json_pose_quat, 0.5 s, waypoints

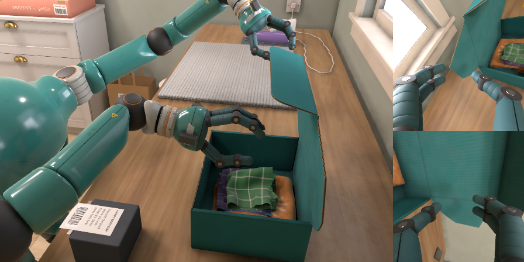R 699 -91 1019, 97 8 -21, 21 2 98, 54, tips 0 -39 146, 12 32 147, -12 32 147. L 736 286 1080, 70 -48 -53, -71 -48 -51, 45, tips 0 32 145, 12 -30 147, -12 -31 147. Base. Camera 726 -640 1382, -20 83 -53, 97 23 0
{"right": {"position": [0.699, -0.091, 1.019], "rotation": [0.427, 0.527, 0.573, 0.459], "gripper": 0.054, "thumb": [0.000, -0.039, 0.146], "index": [0.012, 0.032, 0.147], "middle": [-0.012, 0.032, 0.147]}, "left": {"position": [0.736, 0.286, 1.080], "rotation": [0.012, -0.708, 0.512, -0.486], "gripper": 0.045, "thumb": [0.000, 0.032, 0.145], "index": [0.012, -0.030, 0.147], "middle": [-0.012, -0.031, 0.147]}, "base": [0.000, 0.000, 0.000]}

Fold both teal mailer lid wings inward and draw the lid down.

{"right": {"position": [0.751, -0.220, 1.072], "rotation": [0.153, 0.633, 0.557, 0.516], "gripper": 0.047, "thumb": [0.000, -0.032, 0.145], "index": [0.012, 0.031, 0.147], "middle": [-0.012, 0.031, 0.147]}, "left": {"position": [0.739, 0.280, 1.071], "rotation": [0.050, -0.694, 0.490, -0.525], "thumb": [0.000, 0.031, 0.145], "index": [0.012, -0.030, 0.146], "middle": [-0.012, -0.030, 0.147]}}
